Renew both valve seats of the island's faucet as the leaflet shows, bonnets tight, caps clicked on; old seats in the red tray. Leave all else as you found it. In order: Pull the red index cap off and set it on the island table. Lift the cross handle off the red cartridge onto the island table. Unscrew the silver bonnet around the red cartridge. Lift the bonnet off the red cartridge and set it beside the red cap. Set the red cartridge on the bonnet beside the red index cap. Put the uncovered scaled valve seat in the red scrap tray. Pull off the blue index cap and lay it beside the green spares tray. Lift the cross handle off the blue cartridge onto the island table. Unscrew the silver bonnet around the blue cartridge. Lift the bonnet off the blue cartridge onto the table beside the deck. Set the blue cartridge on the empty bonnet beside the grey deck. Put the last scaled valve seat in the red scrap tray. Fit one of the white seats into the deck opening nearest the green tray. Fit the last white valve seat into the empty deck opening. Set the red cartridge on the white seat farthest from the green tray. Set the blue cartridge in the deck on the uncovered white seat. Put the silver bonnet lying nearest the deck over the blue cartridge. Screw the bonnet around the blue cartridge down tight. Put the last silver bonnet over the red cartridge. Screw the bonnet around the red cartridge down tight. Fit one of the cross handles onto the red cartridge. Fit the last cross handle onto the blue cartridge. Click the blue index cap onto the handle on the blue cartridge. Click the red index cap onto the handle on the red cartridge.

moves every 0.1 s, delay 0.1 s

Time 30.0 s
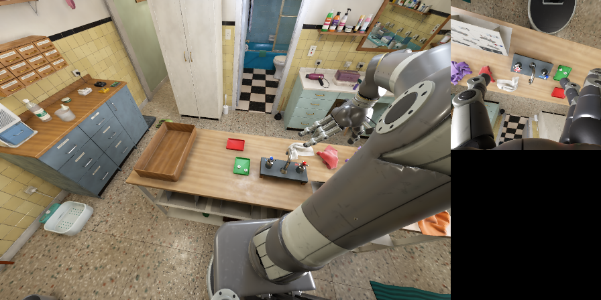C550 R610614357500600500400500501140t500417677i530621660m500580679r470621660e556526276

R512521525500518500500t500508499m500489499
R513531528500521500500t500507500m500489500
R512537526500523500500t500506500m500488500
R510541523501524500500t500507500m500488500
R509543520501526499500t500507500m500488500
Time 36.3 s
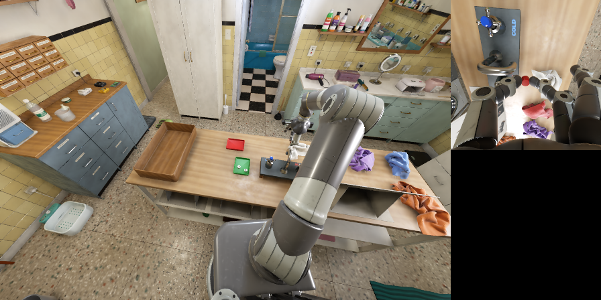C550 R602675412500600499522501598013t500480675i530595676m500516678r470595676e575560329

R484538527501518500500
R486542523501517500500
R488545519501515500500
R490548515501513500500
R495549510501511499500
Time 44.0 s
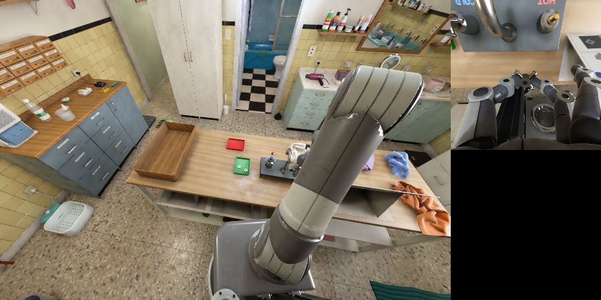C550 R602688356500600500596500471017t500477675i530595676m500518677r470595676e563540311

R499536498
R500535500
R500535501
R500535500
R500534499
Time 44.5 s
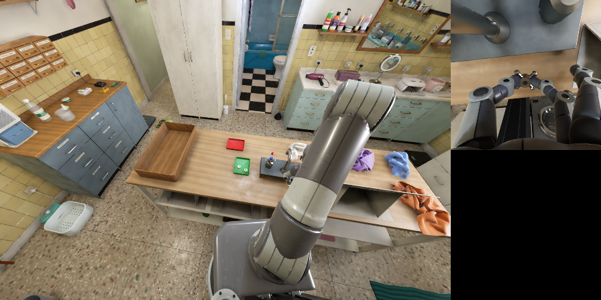C550 R602709355500600500594500465017t500477675i530594676m500518677r470594676e572552322

R500529499
R500524500
R500516500
R500509500
R500504500500500500500
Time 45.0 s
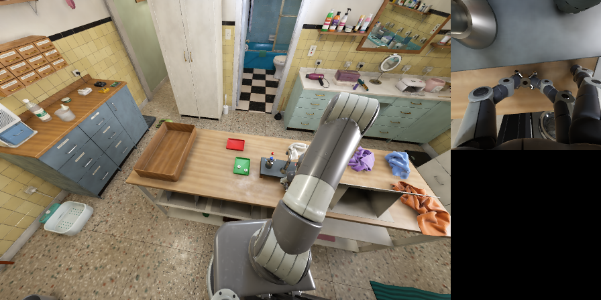C551 R602724355500600500594500465017t500477675i530594676m500518677r470594676e578563329

R500501500
hold
hold
Rt500508497m500487495
Rt500501500m500499500
Rt500498500m500501500
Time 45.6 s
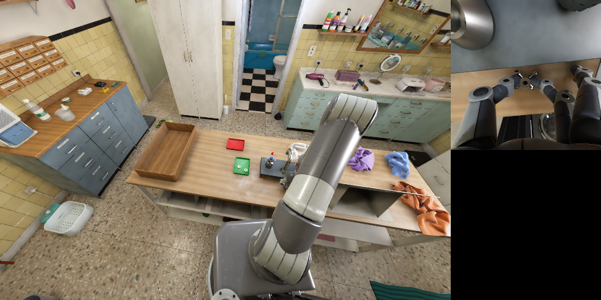C550 R602725355500600500594500465018t500477675i530594676m500518677r470594676e578564329

Rt500497500m500502500
Rt500496500m500503500
R500498500500499500500t500492500i500509496m500510500r500509496
R500490500t500486501i500519490m500516500r500519490
R500480500t500489501i500518490m500513500r500518490
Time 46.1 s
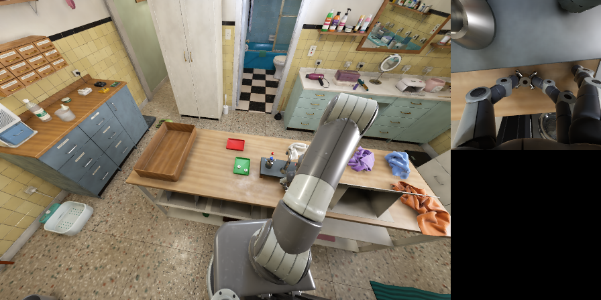C550 R602725355500600500594500466031t500471675i530599674m500526678r470599674e578563329

R499472499i500516489r500516489
R499467500t500497500i500513491m500503500r500513491
R500465500i500510493r500510493
R500466500i500507495r500507495
R500466500
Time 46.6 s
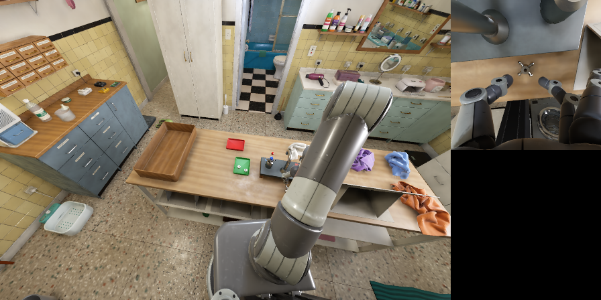C550 R602707355500600500594500466051t500462676i530623659m500536678r470623659e572552322

R500465500
R500464500i500502498r500502498e488480479
R501463501
R506462507
R511463516
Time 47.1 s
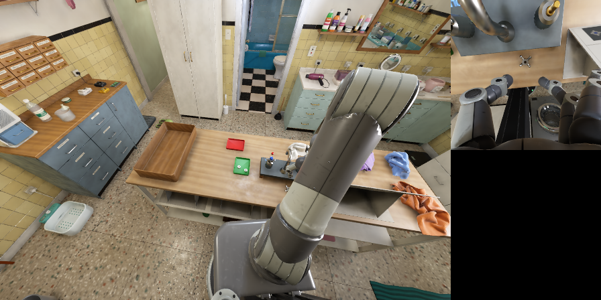C550 R602687355500600500594500466051t500462676i530623659m500536678r470623659e564540311

R519472527
R526484535
R529500539
R528513538500501500500
R524527532
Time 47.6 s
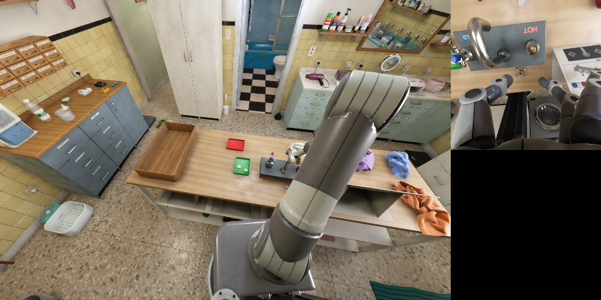C550 R614678372500600499594500466052t500462676i530623659m500536678r470623659e565543314

R518537524
R510540514
R504538506
R501531501
R500522500
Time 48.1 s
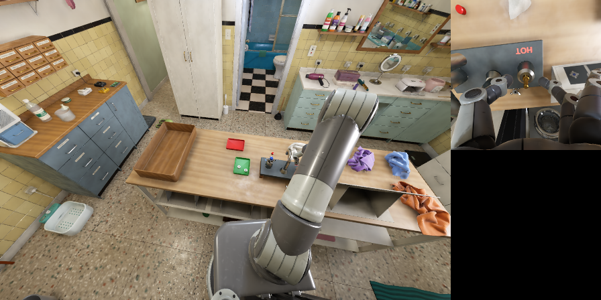C550 R621697381500600499594500465052t500462676i530623659m500536678r470623659e574559328

R499514500
R499508499
hold
R500501500
hold
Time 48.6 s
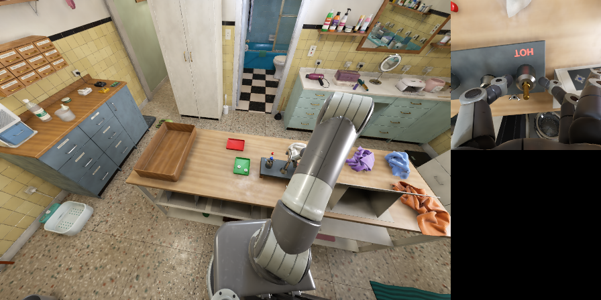C550 R621703381500600500594500465052t500462676i530623659m500536678r470623659e576562330

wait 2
Rt500504500i500502498m500496500r500502498
Rt500512500m500488500
R500500500500499500500t500512500m500488500
Rt500503499i500502498m500496499r500502498
Rt500507498i500499500m500488496r500499500
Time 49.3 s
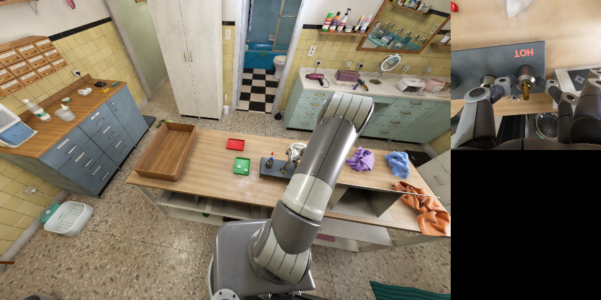C550 R621703381500600500594500466037t500469676i530622660m500529679r470622660e576562330

Rt500514495i500496503m500477491r500496503
R500500500500499500500t500518494i500494505m500472489r500494505
R500499500500497500500i500494504r500494504
R500499500500495500500t500519494i500496503m500471490r500496503e505499496
R500499500500491500500i500496503r500496503
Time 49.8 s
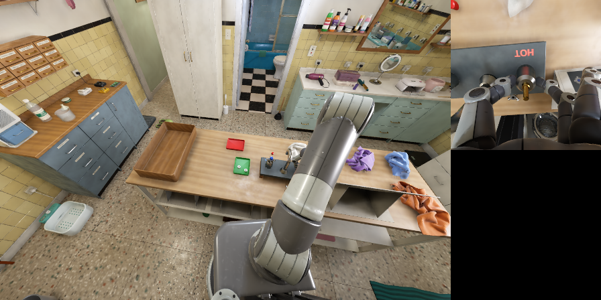C550 R621703381500600500595500468035t500470675i530612667m500528677r470612667e576562330

R500499500500476500500i500494504r500494504
R500500500500461500500i500497502r500497502
R500500500500455500500
R500500500500455501500i500499501r500499501
R500500500500455501500
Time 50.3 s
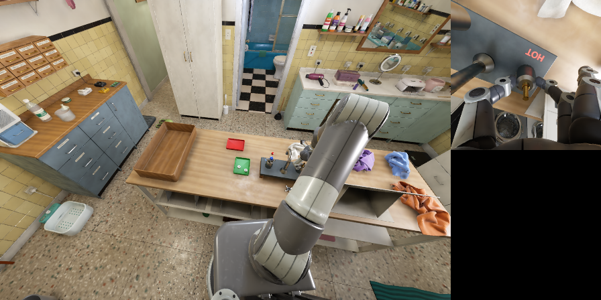C550 R621703381501600500596500528034t500470675i530608670m500528678r470608670e581562326

R499500500500455500500
R499500500500456500500i500501499r500501499
R500500500500456501500
R500500500500455501500
R500500500500455500500i500497502m500472489r500497502e516504489
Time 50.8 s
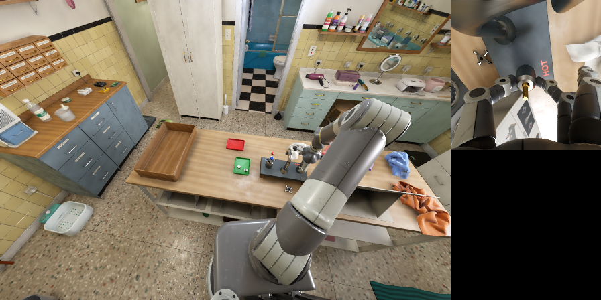C550 R621703381500600500540500592034t500470675i530607671m500528678r470607671e589563321

R500500500500456500500
R500500500500459500500
R500500500499475500500
Ri500501499r500501499
hold
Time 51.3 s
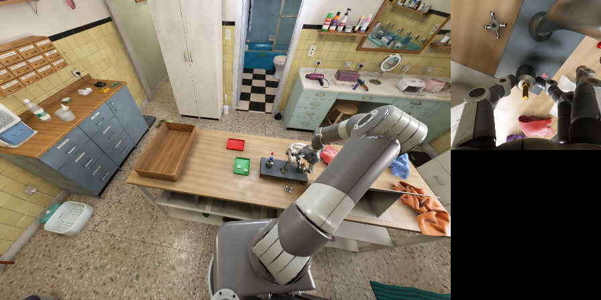C550 R621703381500600500475500597034t500470675i530604673m500528678r470604673e595564316

Ri500500499r500500499
R500500500500500500500t500514496i500499501m500478493r500499501
Rt500505499i500499501m500492498r500499501
R500500499500501500500t500499500m500501500
R500501499500503500500t500498500m500502500
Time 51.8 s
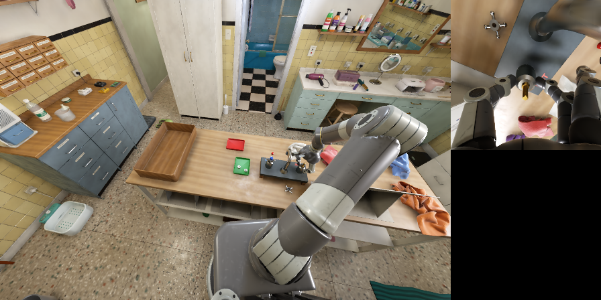C550 R621703381500600500475500597036t500469676i530604672m500528678r470604673e596564316

R500501500500508500500t500497500m500503500
R499501500500524500500t500496500m500503500
R500500500500541500500t500495500i500510493m500505500r500510493
R500499500500548500500i500515489m500503500r500515489
R500499500500548500500i500515489m500502500r500515489
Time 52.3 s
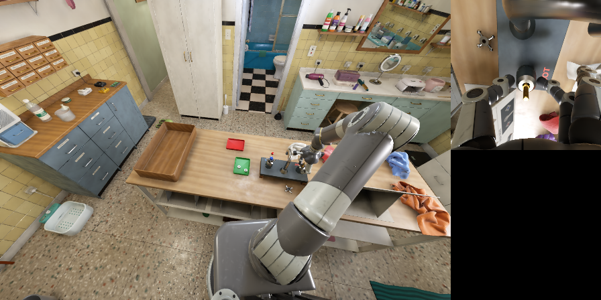C550 R621703381500600500522500598046t500464676i530608670m500534678r470608670e593564318

R500500500500548500500i500512491r500512491
R500500500500548500500i500508494r500508494e488498509
R500499500500548500500
R500500500500548500500i500502498r500502498
R499500500500547500500r500502498
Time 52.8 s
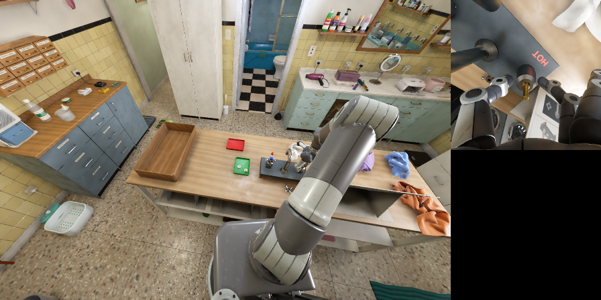C550 R621703381500600500592500540049t500463676i530623658m500535678r470623659e585562324

R499500500500547500500
R500500500500548499500
R500500500500545499500
R500500500500527500500
R500500500
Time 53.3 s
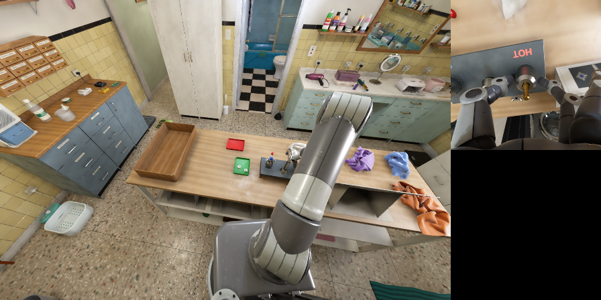C551 R621703381500600500589500455049t500463676i530624657m500535678r470622659e576563330

hold
hold
Rt500504500m500496500
Rt500505500m500495500
R500500500500499500500t500505500m500495500
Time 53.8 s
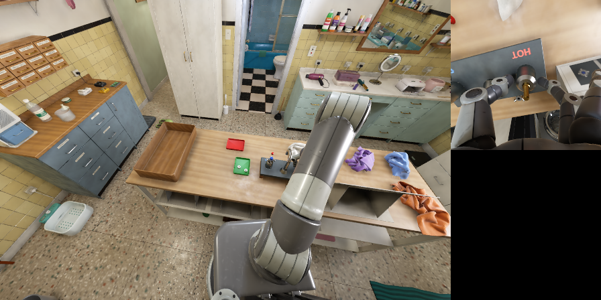C550 R621703381500600500588500453046t500464676i530624657m500533678r470622659e575563331

R500500500500498500500t500505500m500495500
R500500500500495500500t500505500m500499500
R500500500500490500500t500501500
R500500500500475500500t500504499i500498501m500492498r500501499e511499492
R500500500500460500500t500509497i500493506m500484495r500498502
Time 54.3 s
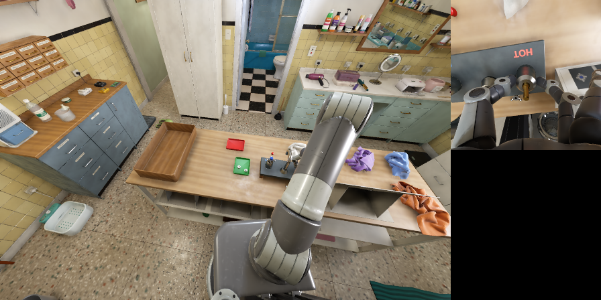C550 R621703381500600500594500466039t500469676i530624657m500531678r470622659e576563330

R500499500500453500500t500513496i500493506m500477493r500494505
R500499500500452500500i500492506m500479493r500492507
R500499500500453500500t500514496i500492506m500479493r500491506
R499499500500453500500i500492506r500493505
R499499500500453500500i500492505r500493505
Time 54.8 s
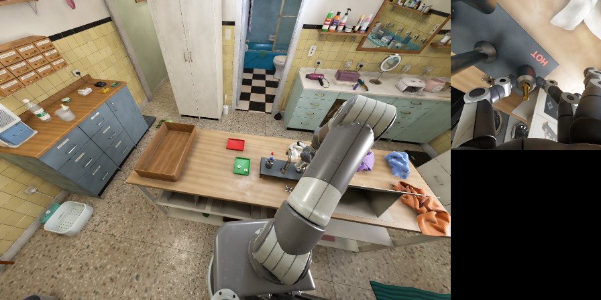C550 R621703381500600500585500553035t500470676i530613666m500528678r470611668e584562324

R500499500500453501500i500492505r500492505
R500499500500452501500i500492505r500495503
R500499500500452500500i500492505r500499500e516504488
R499499500500453500500i500493504r500498501
R499499500500457500500
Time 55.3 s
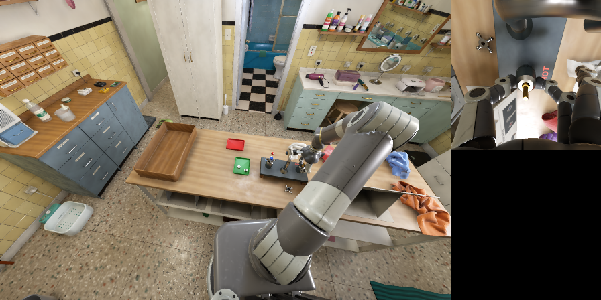C550 R621703381500600500508500600035t500470676i530601674m500528678r470605672e592563318

R500499500500473500500r500495502
hold
Ri500498501r500497501
Rr500495502
hold
hold
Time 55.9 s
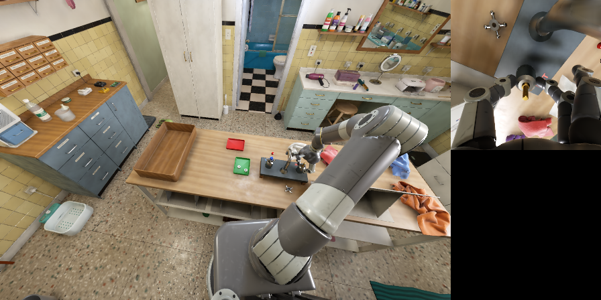C550 R621703381500600500475500597035t500470676i530598676m500528678r470599674e595564316

hold
R499498500
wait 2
Rt500507498m500489497
R500499500500501500500t500501500m500499500
R500499500500503500500t500498500m500501500
R500499500500508500500t500497500m500503500
R500499500500524500500t500496500m500503500
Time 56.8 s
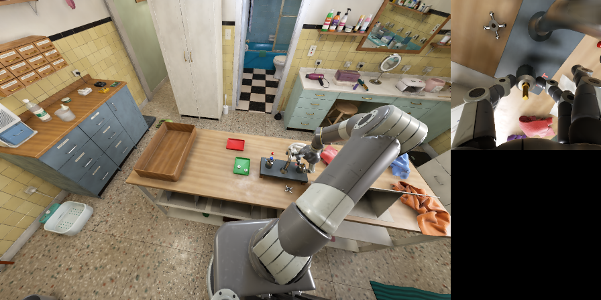C550 R621703381500600500477500597038t500468676i530597676m500530678r470595676e595564316

R500500499500540500500t500495500i500508496m500505500r500508496
R499500499500547500500i500516491r500516491
R500500500500549500500t500498500i500520487r500517490
R500500500500549500500i500516488r500516490e488498509
R500500500500548500500i500512490r500512491
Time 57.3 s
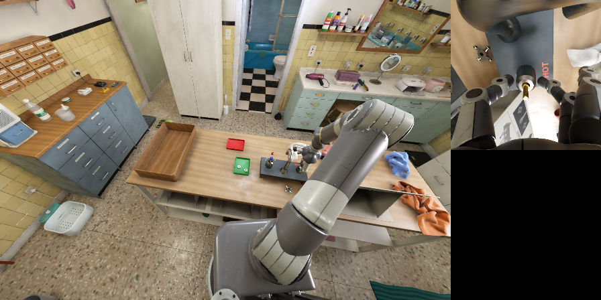C550 R621703381500600500548500588048t500463676i530611668m500535678r470608669e589563320

R500500500500548500500i500508493r500510492
R500499500500548500500i500505496r500508494
R499500500500548500500i500503498
R500500500500547500500
R500500500500547500500
